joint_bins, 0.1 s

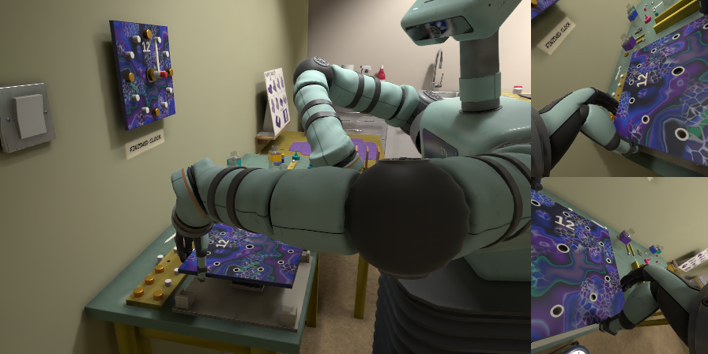R joints 124 17 -95 101 -129 122 -64, 405 40 74, -1 0 -100, 60 -80 0, 62, tips 9 1 104, 15 78 105, 4 73 105. L joints 96 69 -87 96 117 -47 3, 580 171 73, 0 -1 -100, -61 79 -1, 60, tips 10 -2 105, 16 -77 105, 3 -73 106. Torso joints 186. Base. Camera 399 702 430, 9 -94 -34, -100 -10 -1

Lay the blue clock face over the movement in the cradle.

128 128 128 128 128 128 128 147 128 128 128 128 128 128 128 128 128 128 128 128 128 128 128 128 144 128 128 128 128 127 128 128 128 128 128 128 128 128
